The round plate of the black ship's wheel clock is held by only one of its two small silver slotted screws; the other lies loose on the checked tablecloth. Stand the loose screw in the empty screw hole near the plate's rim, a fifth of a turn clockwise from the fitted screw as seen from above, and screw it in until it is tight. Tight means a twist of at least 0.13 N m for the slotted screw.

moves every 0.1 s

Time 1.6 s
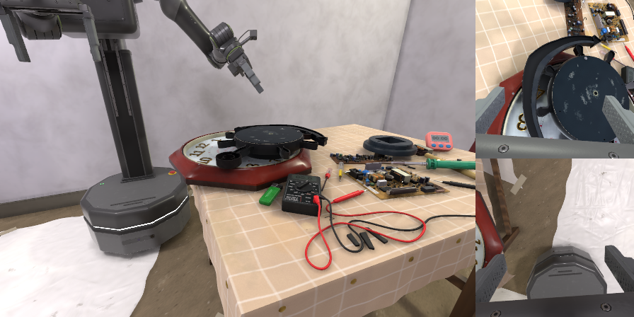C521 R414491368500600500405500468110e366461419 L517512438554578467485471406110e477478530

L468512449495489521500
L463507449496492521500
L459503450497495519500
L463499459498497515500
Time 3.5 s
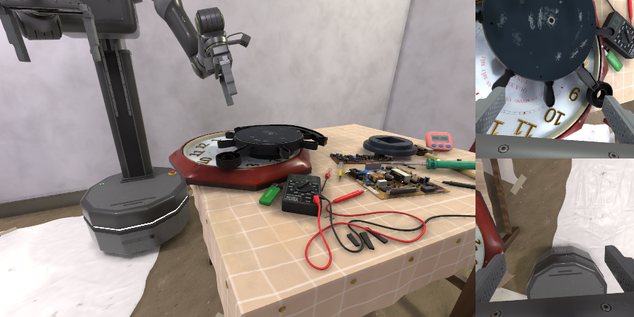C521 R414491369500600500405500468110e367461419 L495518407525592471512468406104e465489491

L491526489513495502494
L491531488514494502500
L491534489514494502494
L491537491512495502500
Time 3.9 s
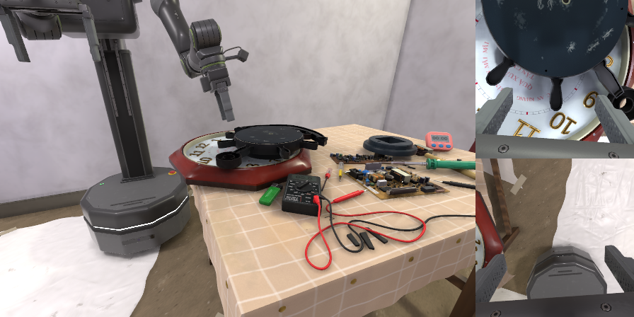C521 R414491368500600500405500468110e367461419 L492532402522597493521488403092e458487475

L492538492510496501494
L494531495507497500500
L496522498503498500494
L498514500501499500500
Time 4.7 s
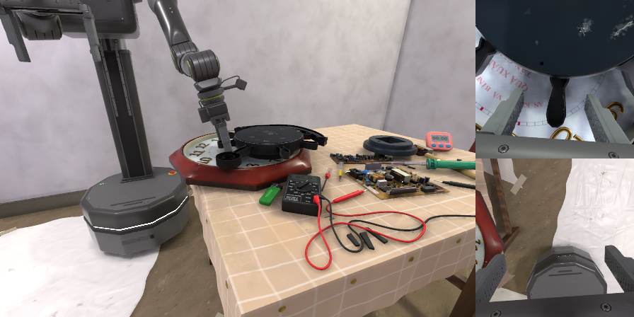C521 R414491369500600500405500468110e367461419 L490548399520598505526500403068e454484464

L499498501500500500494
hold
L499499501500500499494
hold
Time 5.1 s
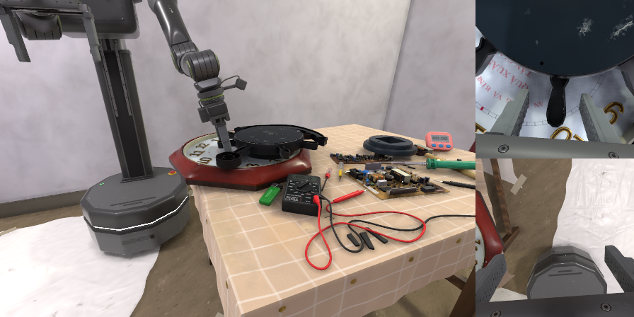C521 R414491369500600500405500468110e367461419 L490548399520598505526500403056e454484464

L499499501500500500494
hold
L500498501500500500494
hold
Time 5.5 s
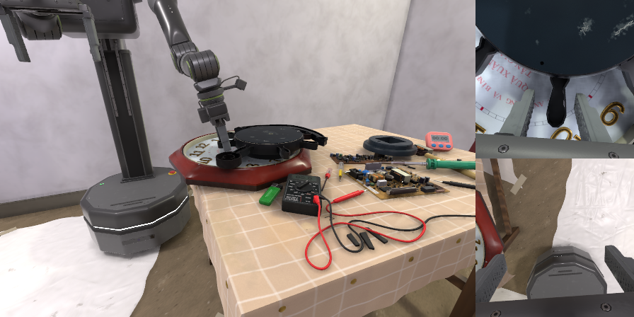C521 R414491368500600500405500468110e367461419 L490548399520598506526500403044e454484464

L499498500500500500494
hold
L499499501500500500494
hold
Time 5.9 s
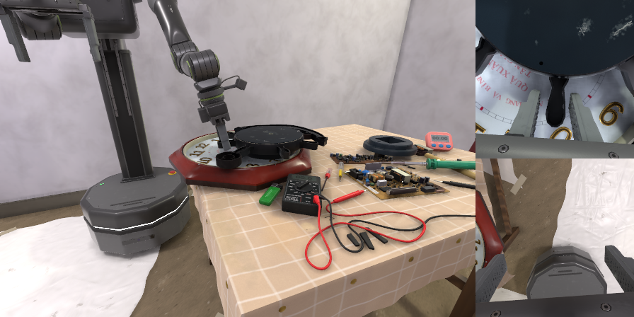C521 R414491368500600500405500468110e367461419 L490548399520598506526500403032e454484464

L499499501499500500494
hold
L499498501500500500494
hold
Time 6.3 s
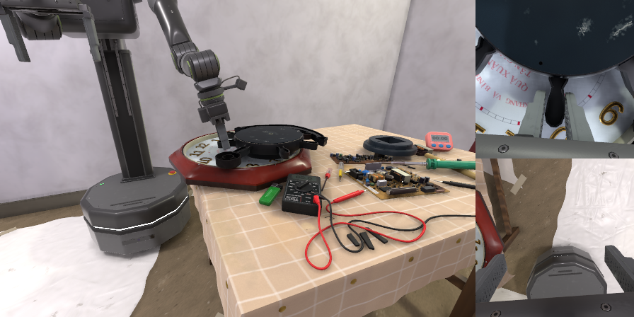C521 R414491369500600500405500468110e367461419 L490548399520598505526500403020e454484464

L499499501500500499494
hold
L499499501500500500500
hold
L499499501500500500494
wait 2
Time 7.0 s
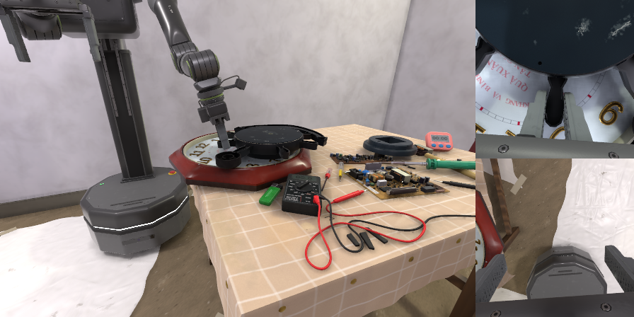C521 R414491368500600500405500468110e367461419 L490548399520598505526500403018e454484465

L496499501
L492498501
L486498501500501500500
L482498500
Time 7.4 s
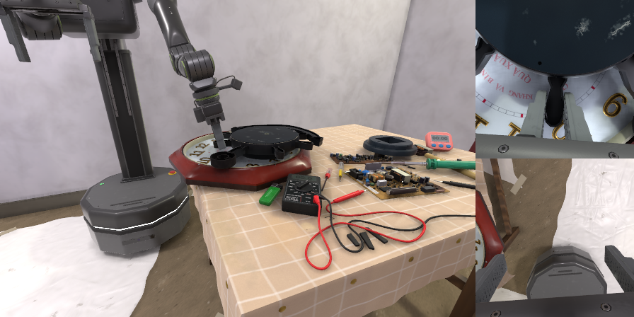C521 R414491368500600500405500468110e367461419 L486548399520598505525499403018e452485465

L479498500500501500500
L479498500500501500500
L479498501500502500500
L479498501
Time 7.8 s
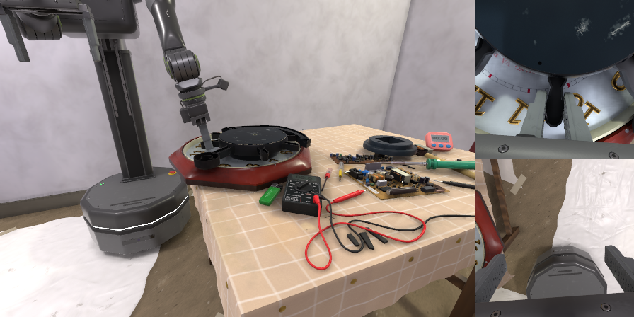C521 R414491368500600500405500468110e367461419 L477548398520598504523499403018e446488466

L479498500
L480499501500501500500
L482499501500502500500
L484499501
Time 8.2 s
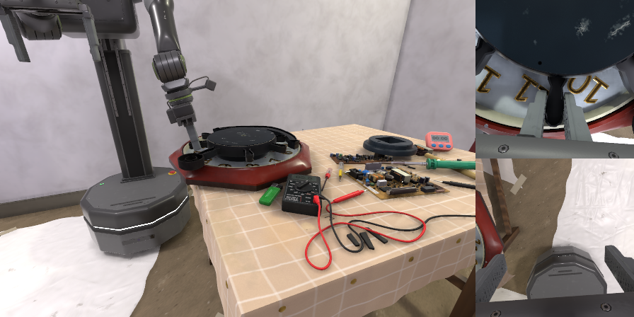C521 R414491368500600500405500468110e367461419 L469548398521598504521500402018e440490467

L488498500
L492499500
L495499501
hold
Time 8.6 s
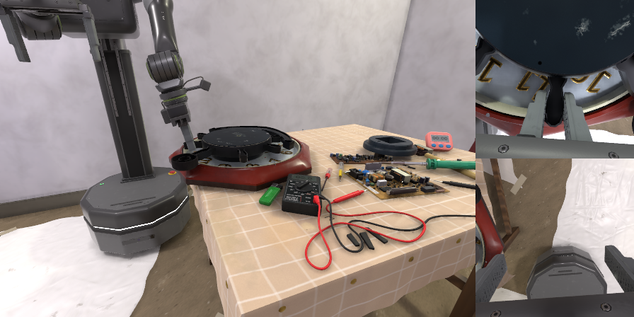C521 R414491368500600500405500468110e367461419 L466548398521598504521500402018e437491467

hold
hold
L499499500500500500522
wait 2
L499498501
hold
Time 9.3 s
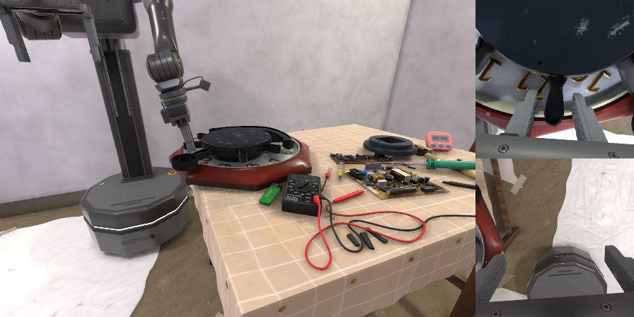C521 R414491368500600500405500468110e367461419 L466548398521598504521500402040e437491467

L500499501
L500493501
L500480501500499500500
L504466504498495499500
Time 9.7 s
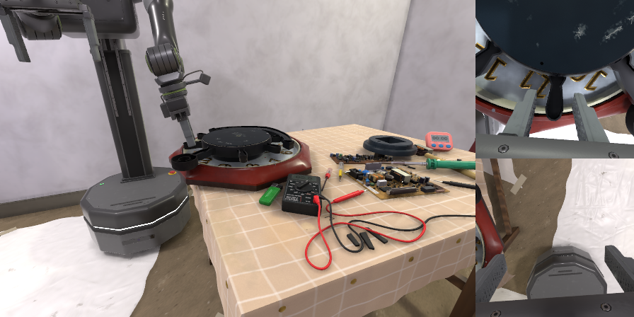C521 R414491368500600500405500468110e367461419 L467542398520598504522499403040e437491467

L510453508495488498500
L516449514492480498500
L523451519488472498500
L530458523486465499540
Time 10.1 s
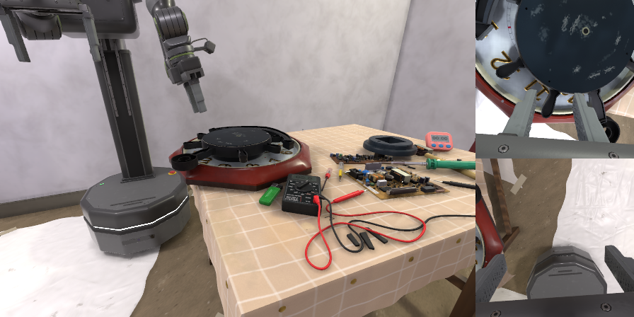C521 R414491369500600500405500468110e367461419 L475521405524597497554484417040e444492473

L533466526484460499540
L535472527482458500540
L535478527481459501540
L536482528481459502540
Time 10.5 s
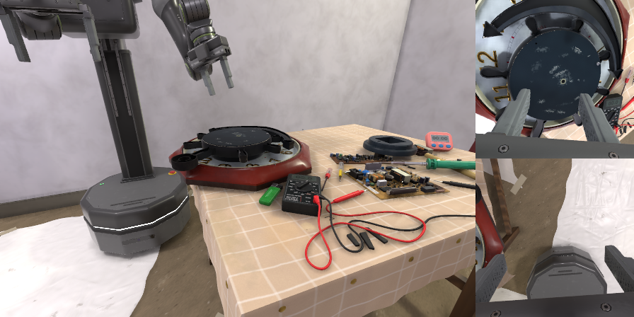C521 R414491369500600500405500468110e367461419 L490510417529595487590468471061e461490487

L536484528481458504540
L536485529482458505540
L536486529483458506530
L535486529483458507500
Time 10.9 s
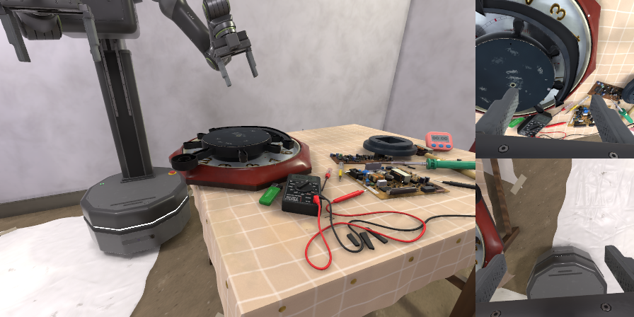C521 R414491369500600500405500468110e367461419 L506504430534592481589476539085e479481507

L535487530484458507500
L536488530484458507500
L537488530484457508500
L536488531484457508500
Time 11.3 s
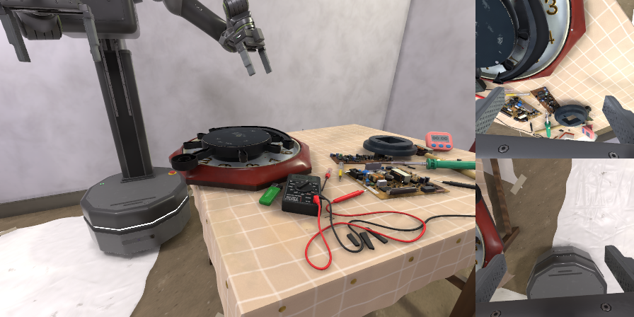C521 R414491369500600500405500468110e367461419 L522499444536591481547499588110e493462525

L536488531485458507500
L536489531485458507500
L535489531485457507500
L536489531485457507500
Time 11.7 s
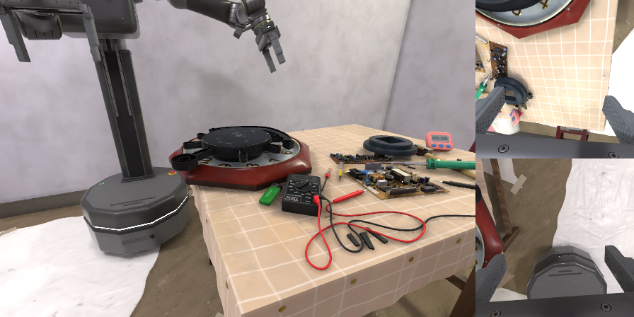C521 R414491369500600500405500468110e366461419 L538495458538591485483523596110e501438537

L536489531485458507500
L536489532485458506500
L536489532485457505500
L536489532486457505500
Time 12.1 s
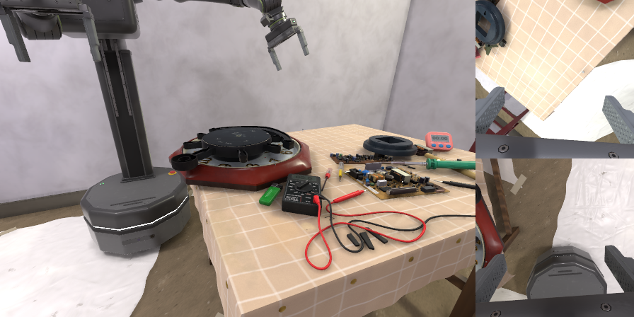C521 R414491369500600500405500468110e366461419 L554491472540591489428538558110e503415541

L535489533486457505500
L531490530487462503500
L523492523490471502500
L515494517494479501500
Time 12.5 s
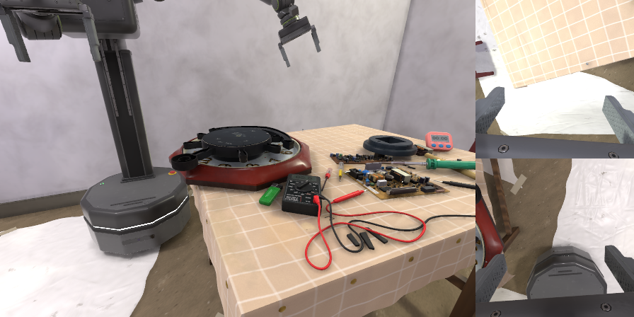C521 R414491369500600500405500468110e366461419 L566488484540591493409540507110e503405539

L509495511496487500500
L504496507498493500500
hold
hold
hold
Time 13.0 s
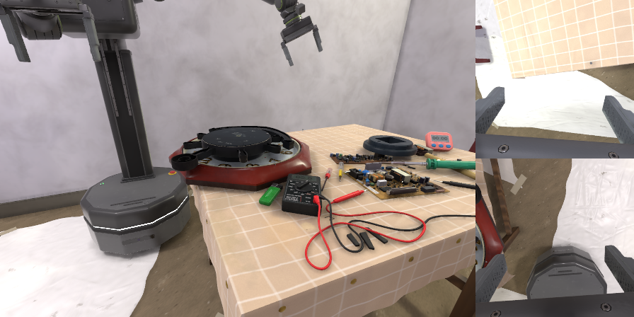C521 R414491369500600500405500468110e366461419 L568487486540591495408540498110e503405539

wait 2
L497497503
hold
L497497503
hold
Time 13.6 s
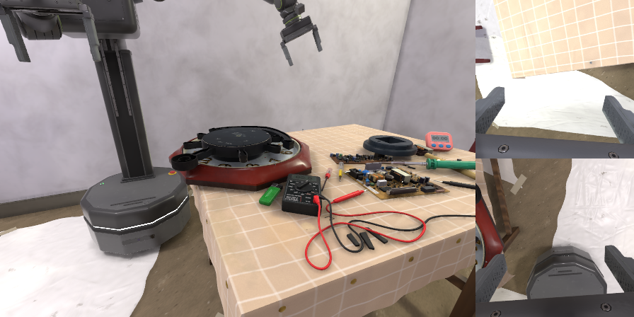C521 R414491369500600500405500468110e366461419 L568487486540591495409540498110e503403539

hold
hold
R498501501 L498499502
R498505501e500504499 L498503502e500511502
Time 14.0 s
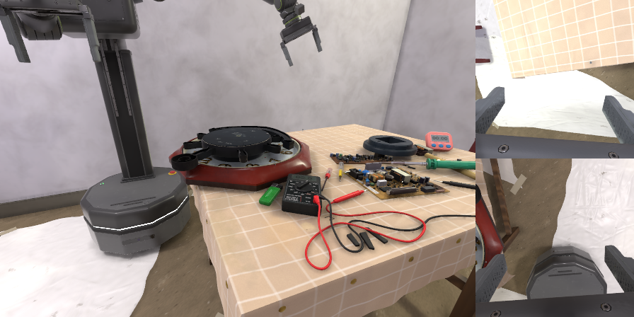C521 R413492369500600500405500468110e366461419 L568488486540591495409540498110e503404539

R499511501e501510498 L498509502e500515501
R499516500e501515498 L498515502e500521501
R499520500e501518499 L498519502e500527502
R499524501e500521500 L498522502e500535505
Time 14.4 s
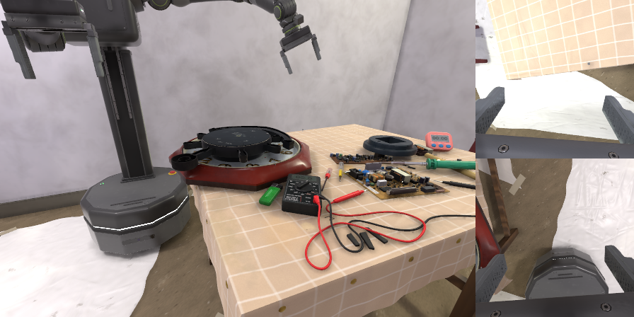C521 R414500368500600500405500468110e366469419 L568496486540591495409540498110e503411539

R499525501e500521500 L498523502e500538505
R499523501e500520500 L498522502e500534504
R499521501e500519499 L498519501e500529502
R499520501e501519499 L498518501e500527502
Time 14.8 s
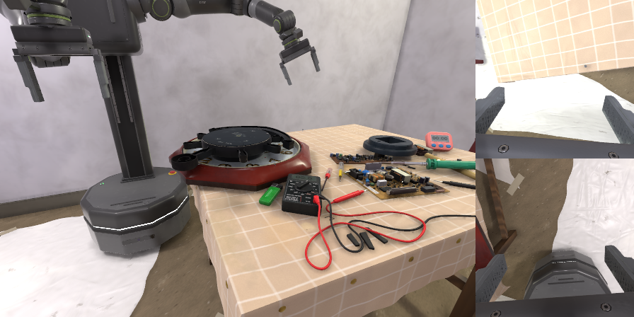C521 R414511369500600500405500468110e366478419 L568506486540591495409540498110e503423540

R499520501e501519499 L498519502e500527501
R499520501e501519499 L498519502e500527501
R499520501e500519499 L498519502e500527502
R498520501e500519499 L498519502e500527502
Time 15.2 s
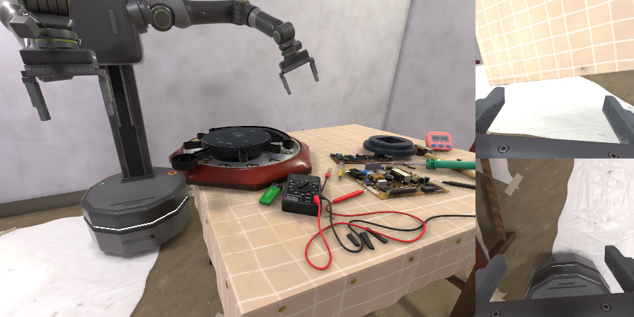C521 R414520369500600500405500468110e366488419 L568516486540591495409540498110e503433540

R498520500e500519499 L498519502e500527502
R499519500e500518498 L498518501e500526501
R499520501e501519499 L498518501e500527501
R499519501e501519499 L498517502e500525501
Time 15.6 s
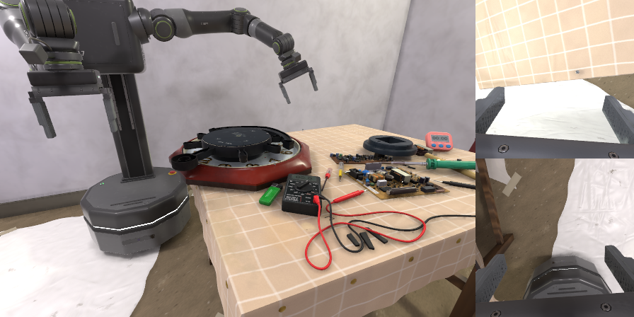C521 R413529369500600500405500468110e366497419 L568525486540591495408540498110e503442540

R499518501e501518499 L498517502e500524501
R499519501e501518499 L499518502e500527502
R499519501e500518499 L499518502e500527502
R499517500e501517498 L498516502e500522500
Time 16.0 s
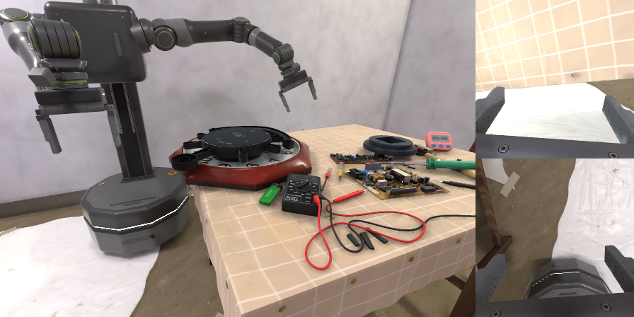C521 R414538369500600500405500468110e366506419 L568534486540591495408540498110e503451540

R499513500e501516497 L498512501e500512497
R499508501e501511498 L498506501e500508497
R499502501
hold
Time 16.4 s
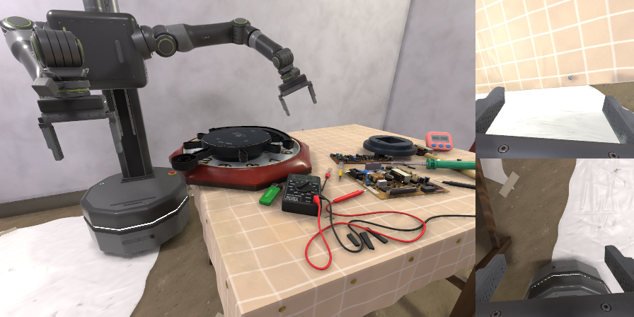C521 R414541368500600500405500468110e366511419 L568537486540591495409540498110e503453538

hold
hold
hold
L499500502499497501460
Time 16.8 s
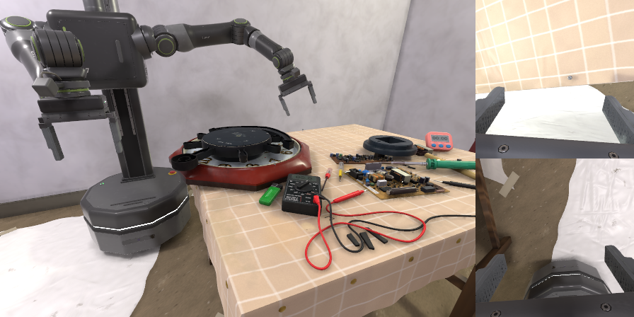C521 R414541369500600500405500468110e366511419 L568537486540591495408540497110e503453539

L499502502498494503460
L500504502497492505460
L500505501497491506460
L500506501497490506460
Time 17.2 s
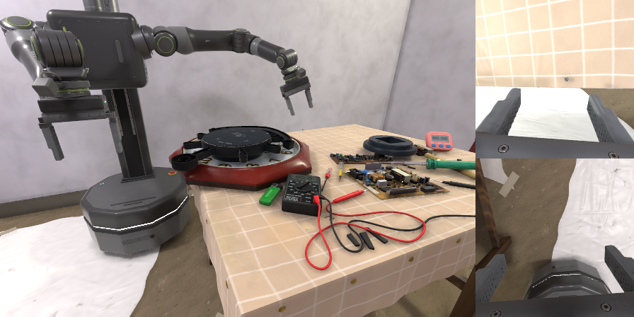C521 R414541369500600500405500468110e366511419 L569539486533594496407532484067e503462540

L500506501497490506460
L500506501498489507461
L501506501498489507500
L501507500498490506500
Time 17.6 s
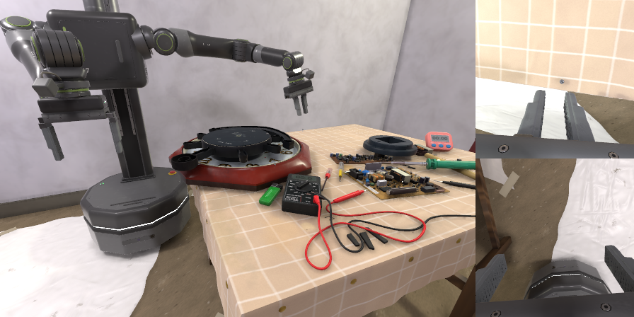C521 R414541369500600500405500468110e366511419 L569543486524597497408522467021e504473538

L500507500499490506500
L500507501499489506500
L501507501499489506500
L501508501499489507500
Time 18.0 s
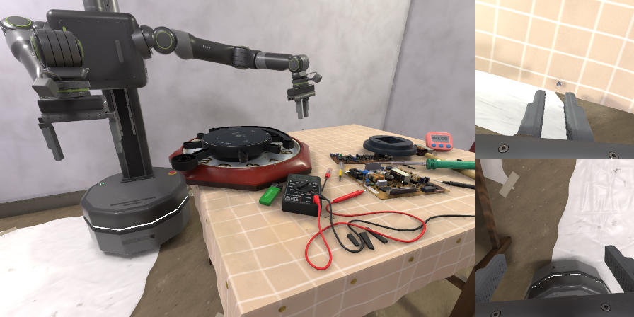C521 R414541369500600500405500468110e366511419 L570547486514599498413512452021e504481533

L500508500500490507500
L500509500500490507500
L500510500501490507500
L499510501501493506500
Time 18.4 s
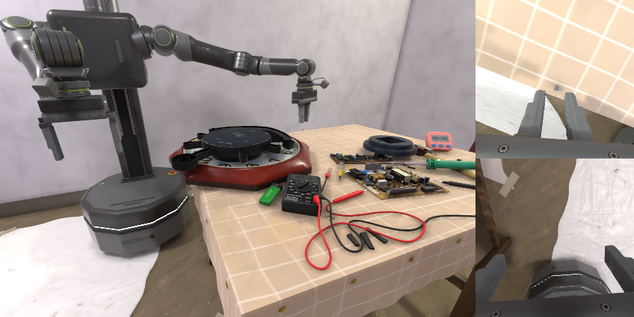C521 R414541369500600500405500468110e366511419 L571551486503600499420502440021e505488523

L498508501501496504500
L498504501
L498500500500500501500
L499498501
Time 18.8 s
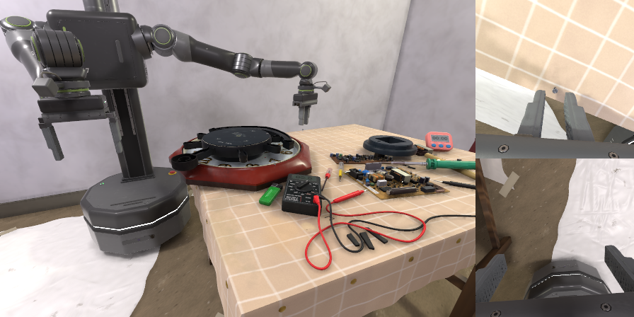C521 R414541369500600500405500468110e366511419 L571553486499600500422499438021e505490518

hold
L499498501500500499500
hold
hold
L498499501
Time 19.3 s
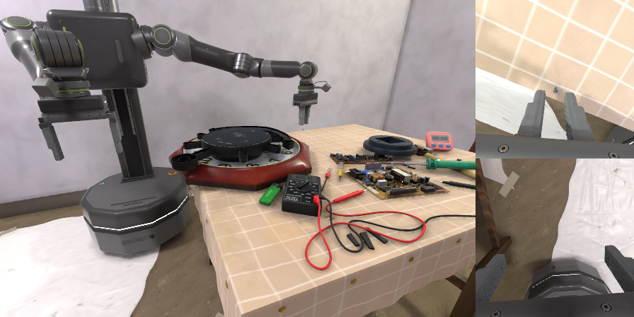C521 R414541369500600500405500468110e366511419 L571553486500600500422500438021e505490518

hold
L498501501
L498505500
L498508500
L498509500
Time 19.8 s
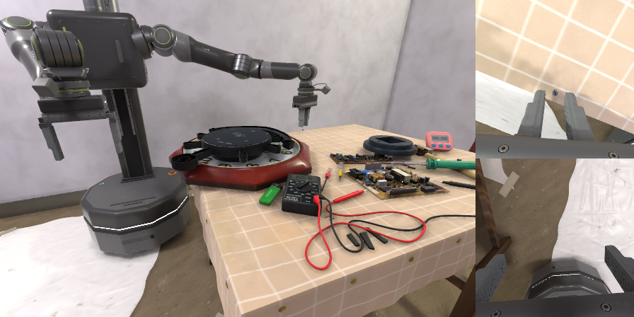C521 R414541369500600500405500468110e366511419 L571556486500600500422500438021e505491518

L498509500
L498506500
L499503500
hold
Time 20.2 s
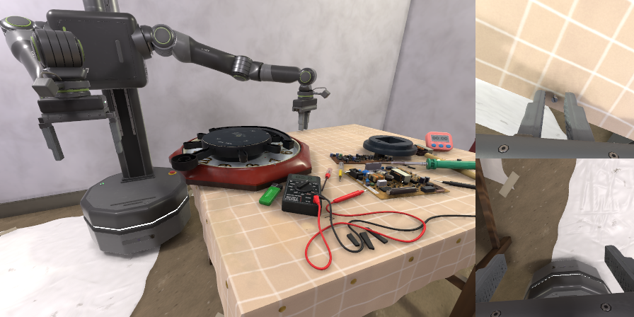C521 R414541369500600500405500468110e366511419 L571559485500600500422500438021e504493516

hold
L498499501
L498499501500500500479
hold
hold
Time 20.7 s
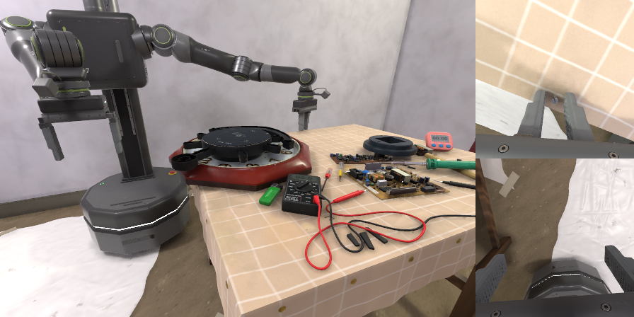C521 R414541369500600500405500468110e366511419 L571560485500600500422500438021e504493516

hold
hold
hold
L498495501
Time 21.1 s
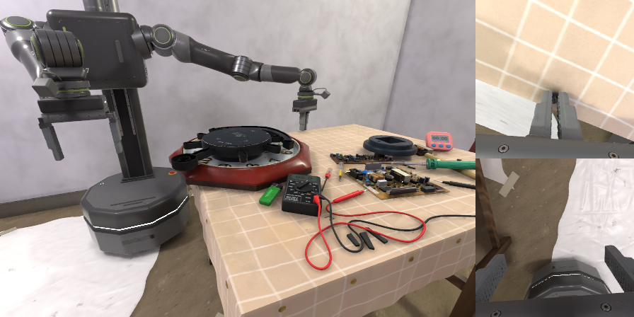C521 R414541369500600500405500468110e366511419 L571559485500600500422500438006e504493516

L498489500500501499500
L498482499499504496500
L498477497499509494500
L497477495499513492500
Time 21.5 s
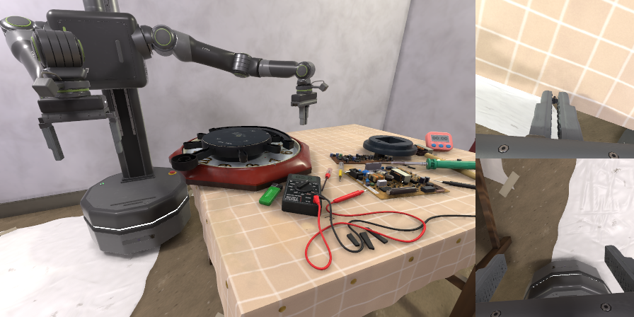C521 R414541369500600500405500468110e366511419 L570552484507600499416505446006e504490522

L496481494499514491500
L496484494499513491500
L496486494500513491500
L496489495500511493500
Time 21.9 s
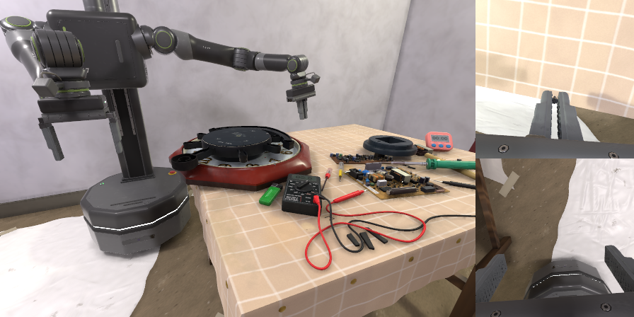C521 R414541369500600500405500468110e366511419 L569546481520598497408518464006e504483531

L497492496500508495500
L498494498500505496500
hold
hold
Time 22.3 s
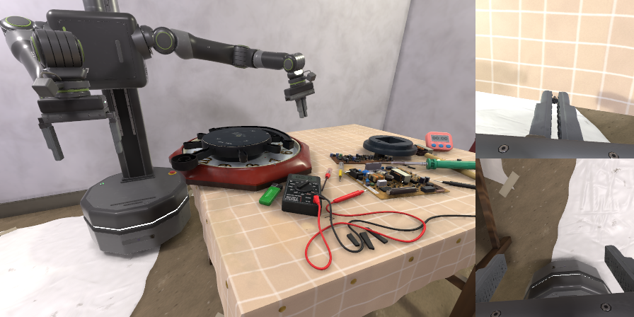C521 R414541369500600500405500468110e366511419 L569544480524597496407522470006e504480534

hold
hold
L499499500
L500499500
L500499500
